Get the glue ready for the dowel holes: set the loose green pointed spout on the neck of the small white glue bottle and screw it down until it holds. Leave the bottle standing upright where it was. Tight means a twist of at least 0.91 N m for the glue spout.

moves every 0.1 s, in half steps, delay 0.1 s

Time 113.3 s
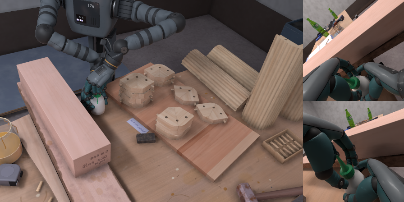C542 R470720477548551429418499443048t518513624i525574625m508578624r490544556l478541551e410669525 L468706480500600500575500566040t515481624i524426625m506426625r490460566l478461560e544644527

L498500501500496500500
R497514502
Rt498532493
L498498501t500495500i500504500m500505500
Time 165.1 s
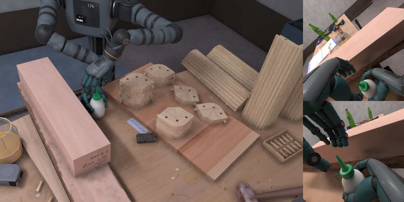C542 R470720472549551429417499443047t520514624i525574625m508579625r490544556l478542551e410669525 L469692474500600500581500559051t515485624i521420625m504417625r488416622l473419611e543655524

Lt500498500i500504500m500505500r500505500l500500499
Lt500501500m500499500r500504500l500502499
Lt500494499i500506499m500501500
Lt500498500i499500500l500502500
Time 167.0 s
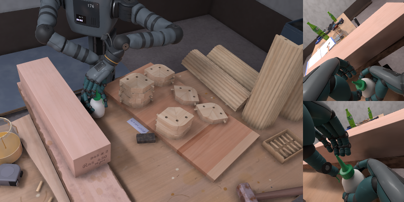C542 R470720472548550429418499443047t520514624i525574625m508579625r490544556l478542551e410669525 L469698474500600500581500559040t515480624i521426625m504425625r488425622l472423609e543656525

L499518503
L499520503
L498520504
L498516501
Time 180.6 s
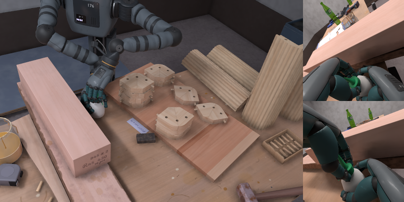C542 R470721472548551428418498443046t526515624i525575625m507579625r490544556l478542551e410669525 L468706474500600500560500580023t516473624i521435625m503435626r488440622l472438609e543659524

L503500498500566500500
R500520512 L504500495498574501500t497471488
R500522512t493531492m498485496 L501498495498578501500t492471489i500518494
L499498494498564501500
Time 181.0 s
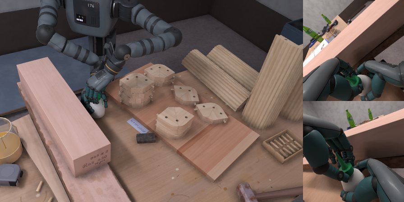C542 R470721472548551428417498444046t527515624i525575625m507579624r490544556l478542551e411670525 L469706474501600501589499545020t525471623i520433625m503438625r488440622l472438609e543659524

L498498497498534501500t484473489i500521493m501508496
L499498498498512501500t481474489
Lt479474489
hold
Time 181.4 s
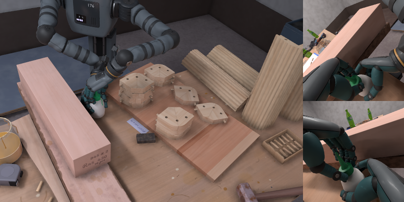C542 R470721472547551428417498444046t527515624i525575625m507579624r490544555l478542551e411670525 L469706473500600501597500525018t528469623i520433625m503439624r488440622l472438609e540661522

L498498497497516499500
L499498494499546498500
L498498492500554500500
L497498495498534501500
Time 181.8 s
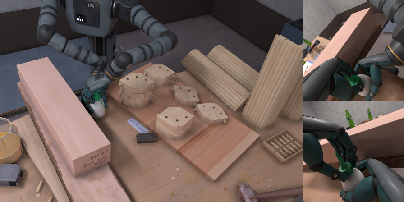C542 R470721472547551428417498444046t528516624i525575626m507579624r490544555l478542551e411670525 L469706473501600501600499506017t530468623i519432625m503439624r488440622l472438609e538661520

Li501522492m502508496
L499498498
hold
R499520514 L499498498498510501500
R497520515 L502498496498520501500
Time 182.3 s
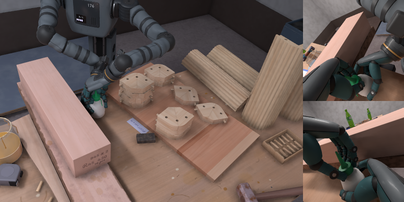C542 R470721472547551428417498445046t529516624i525575626m506578624r490544555l478542551e411670525 L469706472500600501600500498016t531467622i520432625m503440624r488440622l472438609e535662518

L502498496497524499500
Lm502507497
hold
Lm502506498
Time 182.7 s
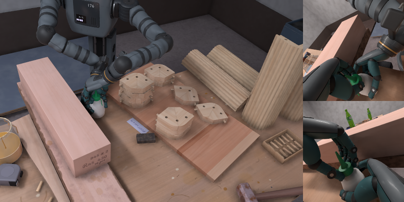C542 R470721472547551428417498445046t529516624i525575626m507578624r490544555l478542551e411670525 L469706472500600500599500487017t530467623i520431626m504440624r488440622l472438609e533662516

hold
L500498500500506500500
R497520511 L499498503500508500500
R496520509 L499498505499510498500
R497518506 L498498508499512498500
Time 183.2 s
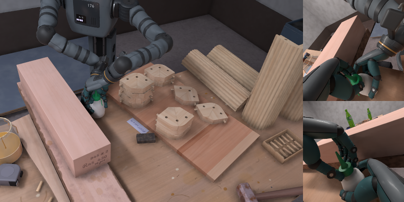C542 R470721472547551428417498444046t529516624i525575625m507578624r490544555l478542551e411670525 L469706472500600501599500486017t530467623i520431626m504440625r488440622l472438609e533662516

R496518505 L497498506500512500500
L499498505
hold
hold
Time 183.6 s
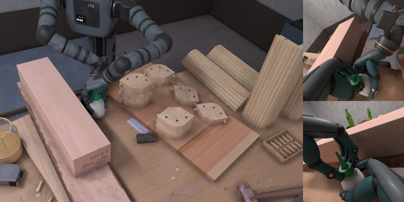C542 R470722472547551428417499444045t529515624i524573625m506578624r490544555l478542551e411670525 L469706473500600500598500482017t530468623i520431626m504440625r488440622l472438609e533663516

R497516502 L499498505499508498500
R496516500 L500498507499512498500
R495518499 L499498510500514500500
R495518496 L499498510502514499500
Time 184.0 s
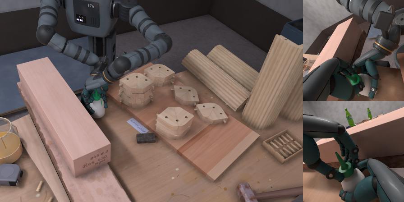C542 R470722472547551428417499444045t529515624i524572625m506578624r490543554l478542551e411670525 L469706473500600499598500478017t530468623i520431626m504440625r488440622l472438609e532663516

R494516494 L501498509502512499500
R495516491 L502498511502512499500
hold
hold
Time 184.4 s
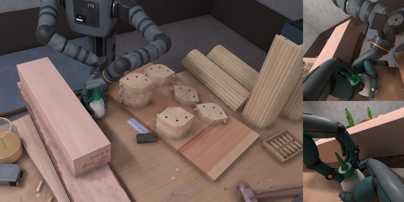C542 R470722471547552429417499444045t530513623i524570625m506577623r490543554l478542551e411670525 L469706473500600499596500474017t530468623i520431625m504440625r488440622l472438609e532663515

R494516494 L499500510502508499500
hold
L500498512
L500498512503506498500
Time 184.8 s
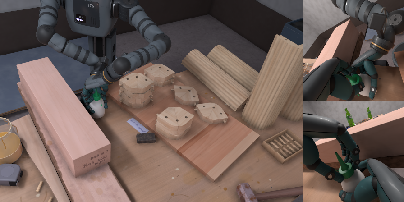C542 R470722471547552429417499444045t530513623i524570625m506577623r490543554l478542551e411670525 L469706473499600499596500473017t530468623i520431625m504440625r488440622l472438609e531663515

hold
hold
L500500512502512499500
R495516491 L500498512502516499500
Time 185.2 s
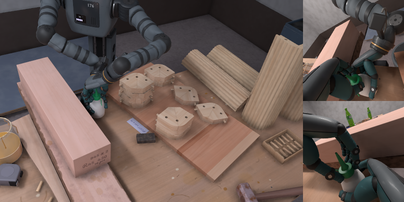C542 R470722471547552429417499444045t530513623i524570625m506577623r490543554l478542551e411670525 L469706473500600499596500473017t530468623i520431625m504440625r488440622l472438609e531663515

R494518490 L500498512503518498500
L500500512503520498500
R494518490 L501500513503520498500
R494518490 L501500513503518498500
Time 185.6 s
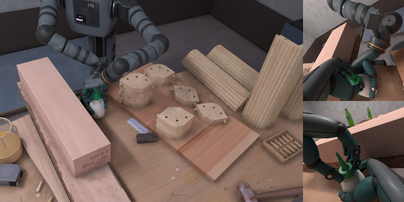C542 R470722471547552428417499445045t530513623i524570625m506576623r490544554l478542551e411670525 L469706473499600499593500464017t530468623i520431625m504440624r488440622l472438609e530663514

L501500513503514498500
hold
hold
R493518488 L502500511503512498500e491492493
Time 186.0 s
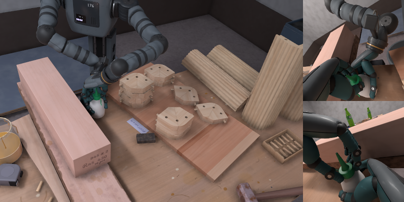C542 R470722471547552429417499445045t530513623i524570625m506576623r490544554l478542551e411670525 L469706474499600499592500461016t530468623i521431625m503440624r488440622l472438609e528663513

L503500512503518498500
R492518486 L503500512501518497500
L503500512501518497500
R492518486 L503500512503518498500
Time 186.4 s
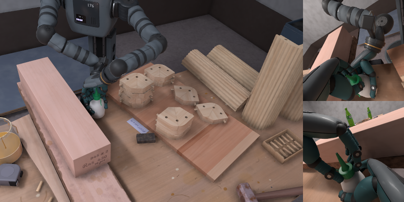C542 R470722470547552429417499444045t530512623i524569625m506576623r490544555l478542551e411670525 L469706473499600498589500455016t530467623i521431625m503441624r488440622l472438609e527662512

L503500512503518498500
hold
hold
R490518487 L505502513503512498500
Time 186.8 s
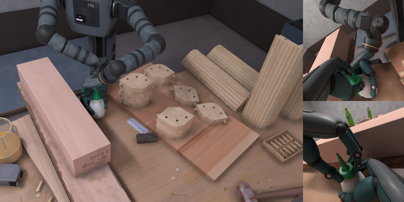C542 R470722470547552429417499445045t530512623i524569625m506576623r490544554l478542551e411670525 L469706473499600498587500450015t531467623i521431625m503441624r488440622l472438609e526662511

L505504513503514498500
R489518486 L505506513502514496500
L506508515504514495500
Lt488476490i499519494m501504498
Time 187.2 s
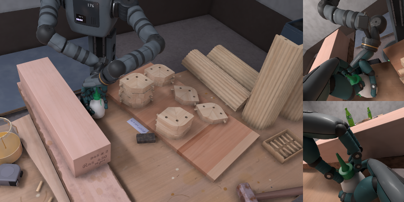C542 R470722470547552429417499444045t530512623i524569625m506576623r490544554l478542551e411670525 L469706473499600498585500447015t532467622i521431625m503442624r488440622l472438609e525662511

R488518484
hold
R489518486
Lt486479492i501519495m502502499
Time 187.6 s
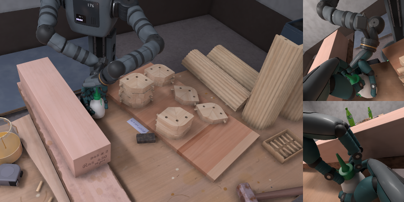C542 R470722470548552429417499444045t530511623i524568625m506575623r490544554l478542551e411670525 L469706474499600499584500445013t534465621i519431625m502442623r488440622l472438609e524662511

Lt486482493i501518495
L504504514503504498500t485483494i501517495m502501499
L504504514503502498500t485484495i501516496
L505504513502502496500t485485495
L504502514504502495500m502501500
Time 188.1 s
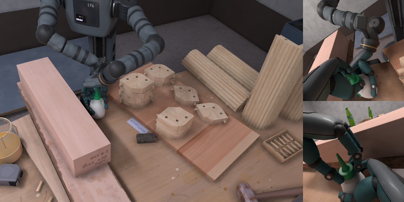C542 R470722470548552429417499444045t530511623i524568625m506575623r490544554l478542551e411670525 L469706474499600498584500446013t534465622i520431626m502442623r488440622l472438609e525662511

Lt485485495i501515496
L504502514503502498500
hold
L504500514
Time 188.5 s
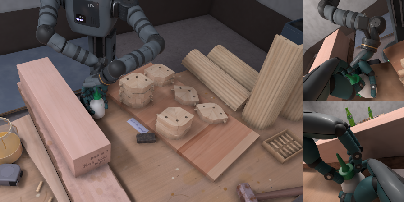C542 R470722470548552429417499444045t530511623i524568625m506575623r490544554l478542551e411670525 L469706474499600498585500448014t533465622i521431626m502442624r488440622l472438609e525662511

Lt485486495
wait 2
L505500513502498496500t487479492i500518494m502503498
L505500513503492498500t487477491i500519494
L505500513505490497500
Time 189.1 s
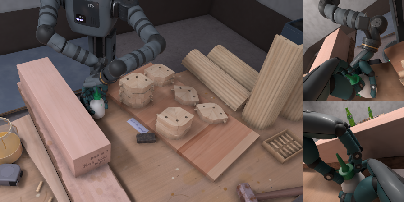C542 R470722470548552429417499444045t530511623i524568625m506575623r490544554l478542551e411670525 L469706474499600498587500451014t533466622i521431626m502441624r488440622l472438609e526662512

L503500512505492497500m502504498
L503500512503490498500
L503500512503490498500
L503500512503490498500
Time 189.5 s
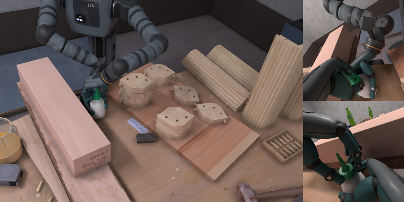C542 R470722470548552429418499443045t530511623i524568625m506575623r490544555l478542551e411670525 L470706474499600499592500460015t531466622i521431626m502440624r488440622l472438609e528663513

L503500512503490498500
hold
hold
hold
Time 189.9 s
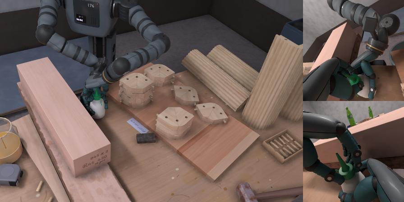C542 R470722470548552429418499443045t530511623i524568625m506575623r490544555l478542551e410670525 L470706474499600499594500467016t529466623i522431626m502438625r488440622l472438609e530663514

L503500512503516498500
L503500512503528498500t492478491
L503502512503532498500
L505500513503534498500
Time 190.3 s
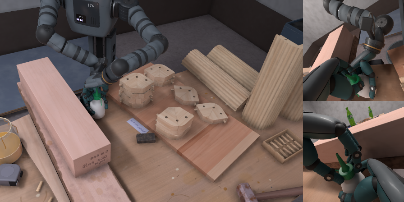C542 R470722470548552429418499443045t530511623i524568625m506575623r490544555l478542551e410670525 L470706474499600499590500456015t531465622i521431626m502439624r488440622l472438609e528663513

L505500513502534496500
L505500513502532496500t487480492
L507500512502522496500
hold
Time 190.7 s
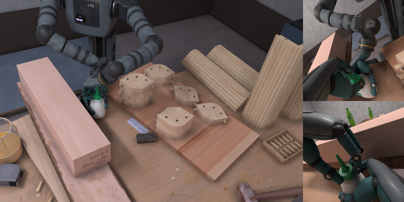C542 R470722470548552429418499443046t529511623i524568625m506575623r490544554l478542551e411670525 L470706474499600498580500439012t535464621i521431626m502443623r488440622l472438609e523663510

hold
R488518491 L504500511505500497500e503492501
R490518494 L503500510505494497500
R490518499 L502500508502492496500
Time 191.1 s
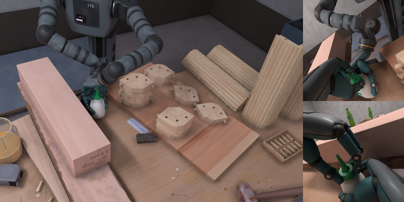C542 R470722470548552429417498444045t529511623i524568625m506575623r490544555l478542551e411670525 L470706473499600499581501441012t535464621i521431626m502443623r488440622l472438609e523662510

R493516504 L500500507502492496500
R495516508 L500500504502490496500
R497516511 L500500504501488497500
R497514515 L499500503501488497500
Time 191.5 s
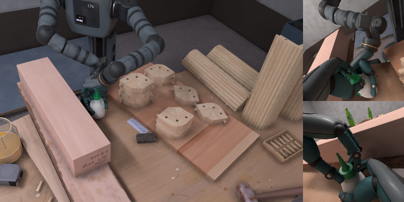C542 R470722470548551429417499444045t530512623i524569625m506576624r490544555l478542551e411670525 L469706473500600500586500449013t534464622i521430626m503441623r488440622l472438609e524662511

R499514517 L498500501502490499500t486481493i499519495
L497498499500494500500
hold
hold
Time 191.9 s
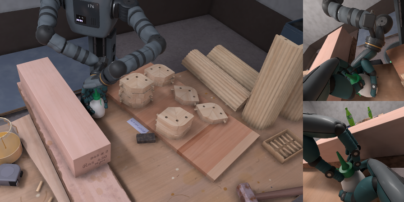C542 R470722471548552429417499444045t530514623i523570625m506577624r490544556l478542551e410670525 L469706473500600501589501454014t533464622i522430626m503440624r488440622l472438609e526662512

Lt492486495i499515496m501504498
Lt496495499i500505499m500501500
Lt500501500i500499500m500499500l500499500
Lt499501500i500499500m500498500r500498500l500498500
Lt498502500i500499500m500498500r500497500l500497500
Rt488532494 Lt498503500i500499500m500497500r500496500l500497500
Lt495508501i500496499m500492500r500493500l500493500
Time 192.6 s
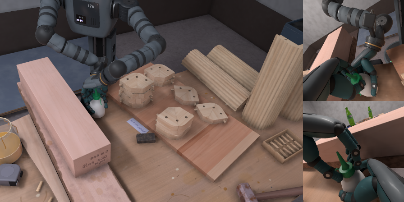C542 R470722471548552429418499443045t530514623i523570625m506577624r490544556l478542551e410670525 L469706473500600500589500454018t535466621i522427626m503439624r488439622l472436609e526662512

L499500503t489513502i499495499m500489500r500491500l500490500
Lt485511502i499497499m501491501r500491500l500491500
Lt487506502i499501500m501496501
Lt492501501i500504500
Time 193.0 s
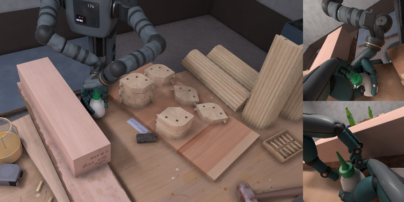C542 R470722471548552429418499443045t530514623i523570625m506577624r490544556l478542551e410670525 L469706473500600500589500454037t525478623i521422625m503428624r487429622l472426609e526662512

Lt496500500i500504500
Lt496500500i500503500
Lt496500500
Rt487532493i499488496 Lt495500500
Lt495499500i500502500
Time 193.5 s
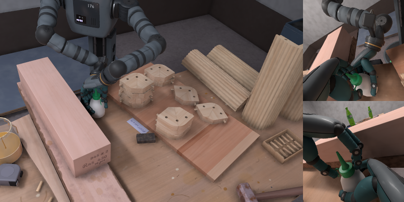C542 R470722471548552429418499443045t530514623i524570625m506577624r490544556l478542551e410670525 L469706473500600500589500454038t517480624i521426626m504427625r487427622l472425609e526662512

hold
Lt495499500
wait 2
R501510509 L496500505499484498500t495504499i500498499m500495500r500496500l500495500
L495500508499466498500i500497499
R501508509 L498500508500444500500t496505499i500496500
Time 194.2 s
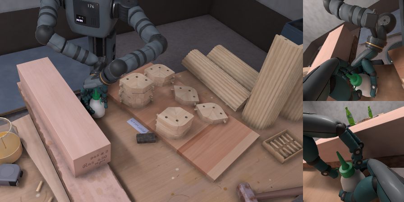C542 R470722471548552429418500443045t530514623i524571625m506577624r490544556l478542551e410670525 L469706473501600500593499462041t514481624i521426625m504425625r487425622l472422610e527662512

R501506506 L500498507500424500500
R501504506 L500498507500414500500t502501500e555486542
R501502506 L499500505500414500500t503499500
L496498505498416501500t503499501
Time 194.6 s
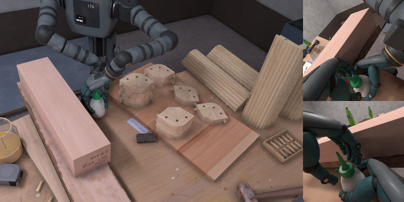C542 R470722472548552430418500443045t530514623i524571625m506577624r490544556l478542551e410670525 L469706474501600500598499519047t512485624i521422625m504422625r487423622l472420609e539661520

R500500504 L496498505498422501500
L496498505501448502500
L498498504501478502500
hold
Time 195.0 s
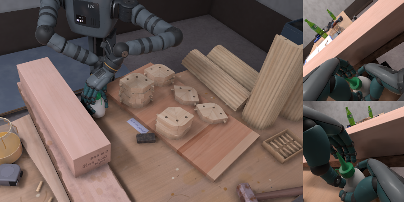C542 R470722472549552430418500443045t530514623i524570625m506577624r490544556l478542551e410670525 L468706475500600500579500561046t514484625i521422625m504422625r487423622l472420609e544659525

hold
Rt491528495i498490497m500488497
Rt495511499i499496499m500495499
Rt500499500i501500500m500501500r500500501
Ri500501500r500500501
Rt499499500i500502500m500502500r500500501
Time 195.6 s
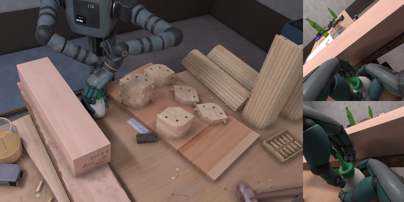C542 R470722472549552430418500443048t531511623i524572625m506578624r490544556l478542551e410670525 L469706475500600500579500561046t514484625i521422625m504422625r487423622l472420609e544659525

Rt499499500i500502500m500502500r499500500
R498498501t499497500i500505500m500504500r500499500
R498498501t492494501i500514500m500507501r500500502l500500503
Rt488495501i500511500m500505501r501498504l501498505
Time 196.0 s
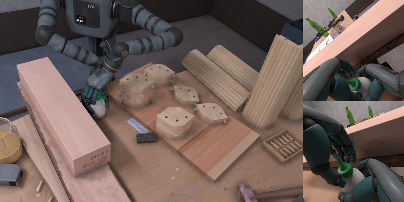C542 R471722472549552430418500443055t530509623i524576625m506582624r489544557l478542551e410670525 L469706475500600500579500561046t514484625i521422625m504422625r487423622l472420609e544659525

Rt489499501r500497507l501497506
Rt493502500l500499503
R497496506t496502500r500499502l500500502
R494494510r500500502l501499502
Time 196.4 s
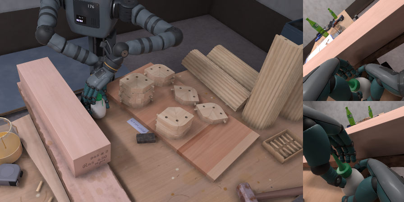C542 R471722472549552430418500443064t517507624i524586625m506586625r490541563l478540557e410670525 L469706475500600500579500561046t514484625i521422625m504422625r487423622l472420609e544659525

R492494507r500500502l501499503
Rt499501500l500500502
Rr500499501l500500501
Rr500499501
R498494504
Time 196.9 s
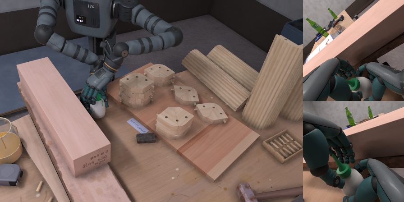C542 R470721473549552430418500443064t515507624i524586625m506586625r490541565l478539559e409669525 L469706475500600500579500561046t514484625i521422625m504422625r487423622l472420609e544659525

R498488504
R498486501e497498499
R498484501e496504500
Rt500501500
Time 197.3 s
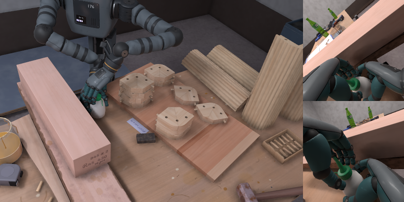C542 R470719473549552430418500443064t515507624i524586625m506586625r490540566l478539560e409669524 L469706475500600500579500561046t514484625i521422625m504422625r487423622l472420609e544659525

R499496503
R499498503
hold
Rt500502500i499498500m500498500 Lt501498500i500502500m500501500r500502500l500501500
Rt500505500i499494500m500495500 Lt501497499i500501500l500503500
R499498503t500505500 Lt501490499i500505500m501502500
